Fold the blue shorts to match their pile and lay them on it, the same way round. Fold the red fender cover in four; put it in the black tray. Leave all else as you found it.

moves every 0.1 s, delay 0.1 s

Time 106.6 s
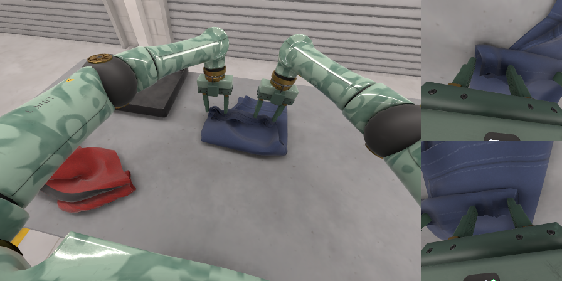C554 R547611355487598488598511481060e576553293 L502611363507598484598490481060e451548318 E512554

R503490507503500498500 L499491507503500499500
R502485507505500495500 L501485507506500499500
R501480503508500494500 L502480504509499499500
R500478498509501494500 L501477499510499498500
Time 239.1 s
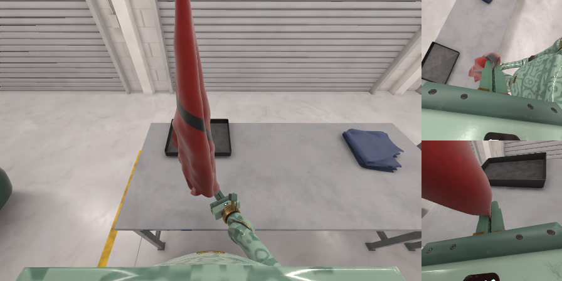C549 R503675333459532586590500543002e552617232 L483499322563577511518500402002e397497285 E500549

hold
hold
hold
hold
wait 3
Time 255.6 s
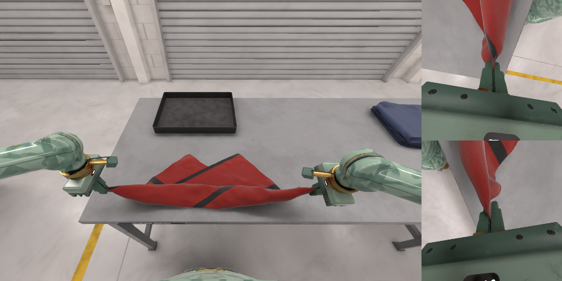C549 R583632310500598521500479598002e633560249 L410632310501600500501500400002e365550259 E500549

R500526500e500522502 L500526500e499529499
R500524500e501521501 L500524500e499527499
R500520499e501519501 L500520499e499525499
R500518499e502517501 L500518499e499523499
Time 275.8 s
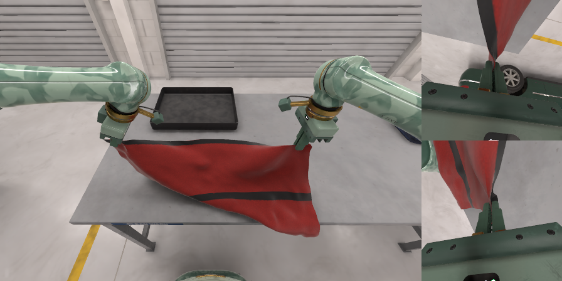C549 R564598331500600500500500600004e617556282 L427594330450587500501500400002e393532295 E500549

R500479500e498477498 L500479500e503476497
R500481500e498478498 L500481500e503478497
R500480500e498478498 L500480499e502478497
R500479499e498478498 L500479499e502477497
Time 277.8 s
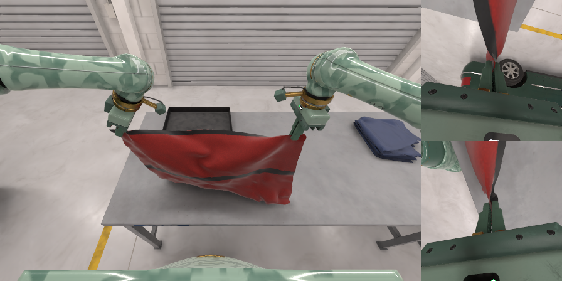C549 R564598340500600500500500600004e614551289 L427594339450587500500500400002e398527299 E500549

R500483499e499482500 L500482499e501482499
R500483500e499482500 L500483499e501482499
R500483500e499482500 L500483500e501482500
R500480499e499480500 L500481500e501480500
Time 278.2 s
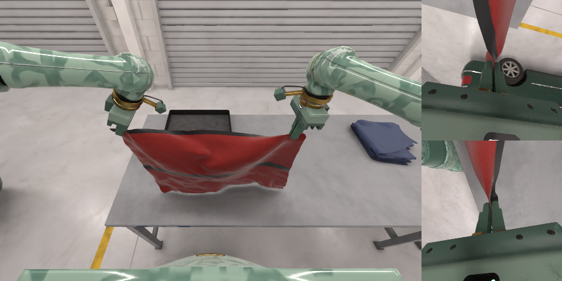C549 R564598341500600500500500600004e614550289 L427594340450587500500500400002e399526300 E500549

R500477499e499477500 L500478499e502477499
R500480499e499479500 L500480499e501478499
R500480500e499479500 L500479499e502478500
R500479500e499477500 L500479500e502477500
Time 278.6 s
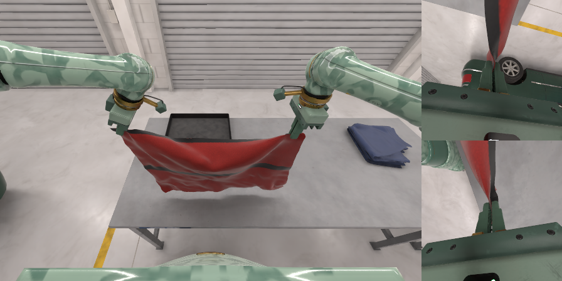C549 R564598342500600500500500600004e614551290 L427594341450587500500500400002e399526300 E500549

R500480499e500477500 L500480500e502478500
R500482499e500480500 L500483499e501480500
R501485499e499482500 L499485499e501482500
R501489499e499486500 L499489499e501486501
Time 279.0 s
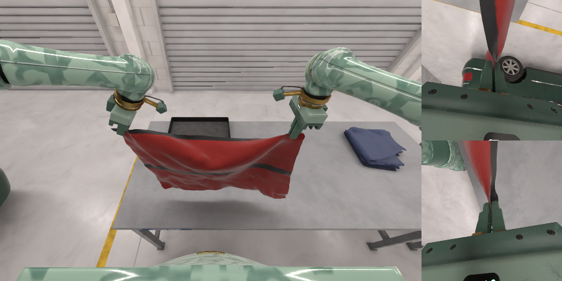C549 R564599342500600500500500600004e614550290 L427595341450587500500500400002e400525300 E500549

R500493500e499491500 L500493499e501492500
Le501496500
hold
hold
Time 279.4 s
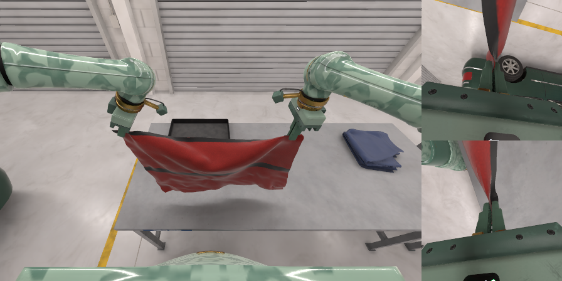C549 R564600342500600500500500600004e613549290 L427596341450587500500500400002e400524300 E500549

hold
R500498499
hold
hold
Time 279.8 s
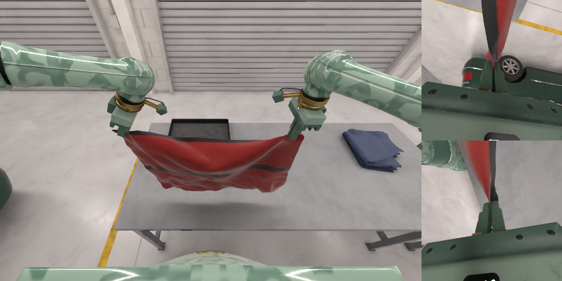C549 R564600342500600500500500600004e613549290 L427596341450587500500500400002e400524300 E500549

hold
hold
hold
hold
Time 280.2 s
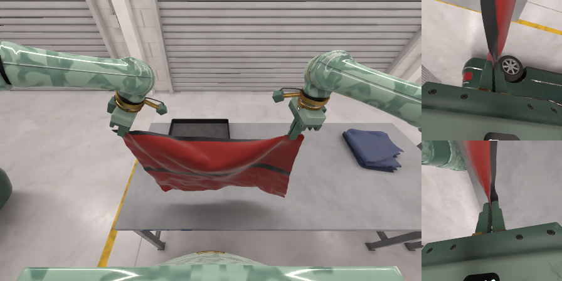C549 R564600342500600500500500600004e613549290 L427596341450587500500500400002e400524300 E500549

hold
hold
hold
hold
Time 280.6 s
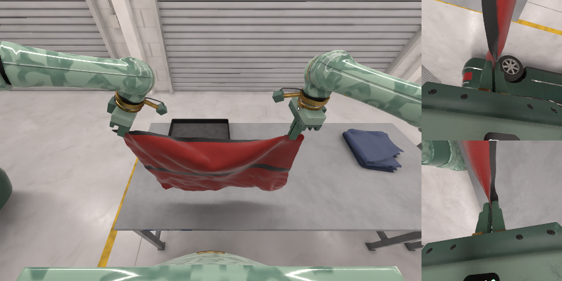C549 R564600342500600500500500600004e613549290 L427596341450587500500500400002e400524300 E500549

hold
hold
hold
hold
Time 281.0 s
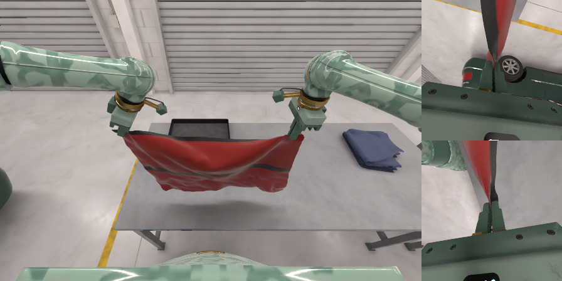C549 R564600342500600500500500600004e613549290 L427596341450587500500500400002e400524300 E500549

hold
hold
hold
hold
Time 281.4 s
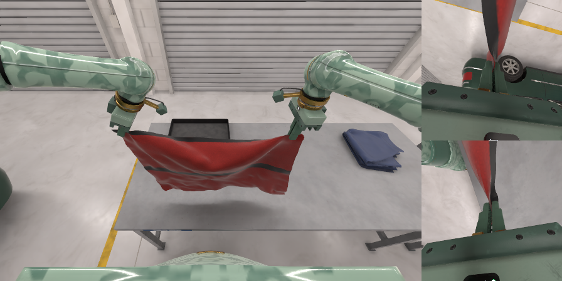C549 R564600342500600500500500600004e613549290 L427596341450587500500500400002e400524300 E500549

hold
hold
hold
hold
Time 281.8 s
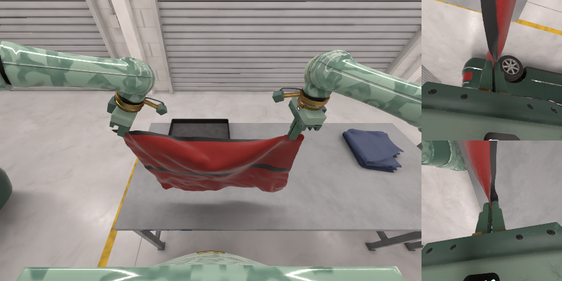C549 R564600342500600500500500600004e613549290 L427596341450587500500500400002e400524300 E500549

hold
hold
hold
hold
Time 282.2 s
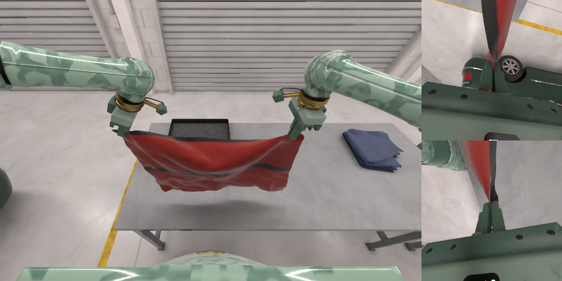C549 R564600342500600500500500600004e613549290 L427596341450587500500500400002e400524300 E500549

hold
hold
hold
hold
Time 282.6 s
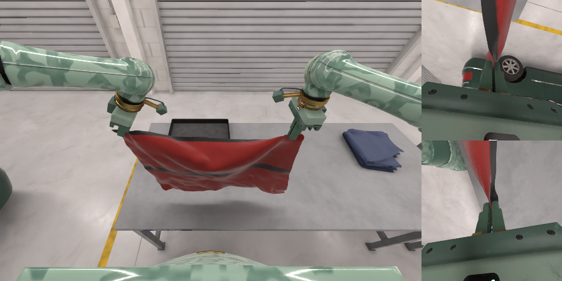C549 R564600342500600500500500600004e613549290 L427596341450587500500500400002e400524300 E500549

hold
hold
hold
hold
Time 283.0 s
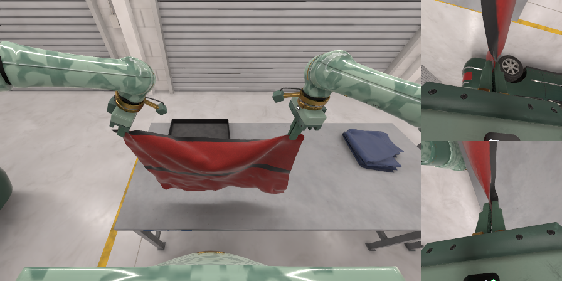C549 R564600342500600500500500600004e613549290 L427596341450587500500500400002e400524300 E500549

hold
hold
hold
hold
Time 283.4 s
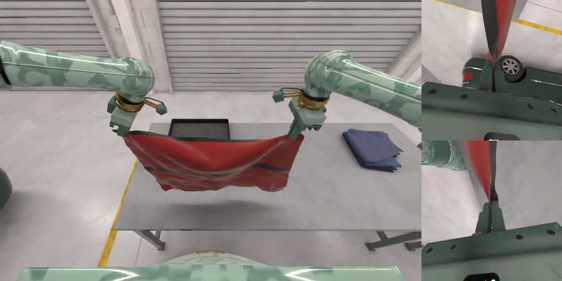C549 R564600342500600500500500600004e613549290 L427596341450587500500500400002e400524300 E500549

hold
hold
hold
hold
hold
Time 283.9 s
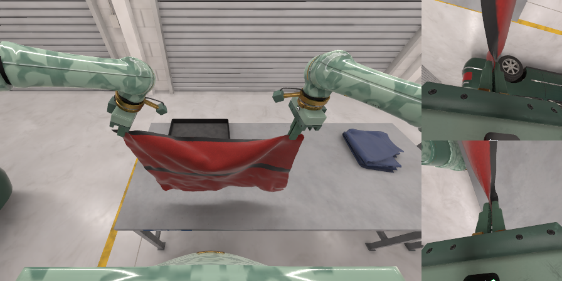C549 R564600342500600500500500600004e613549290 L427596341450587500500500400002e400524300 E500549

hold
hold
hold
hold
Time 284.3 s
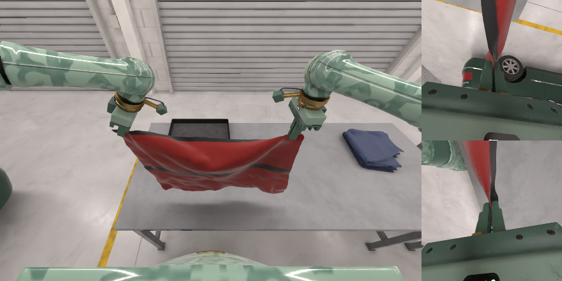C549 R564600342500600500500500600004e613549290 L427596341450587500500500400002e400524300 E500549

hold
hold
hold
hold
hold
